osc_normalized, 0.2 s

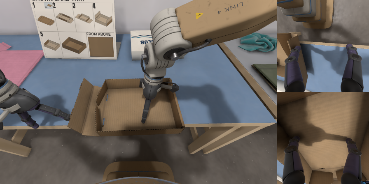R 375 -34 815, 2 7 -100, -97 22 0, 126, tips 0 -75 146, 0 75 146. L 276 291 851, -7 -26 -96, -4 97 -26, 126, tips 0 75 146, 0 -73 147. Base. Head 0 52. Camera 109 2 1234, 62 0 -79, 0 -100 0

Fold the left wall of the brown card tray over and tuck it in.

[0.000, 0.000, 0.000, 0.000, 0.000, 0.000, -0.88, 0.000, 0.000, 0.000, 0.000, -0.006, -0.001, 0.002, -0.004, 0.004, 0.000, 0.000, 0.000, -1.00, 0.000, 0.000, 0.000, 0.000, 0.000, 0.000, 0.000, 0.000, 0.000, 0.000, 0.000]
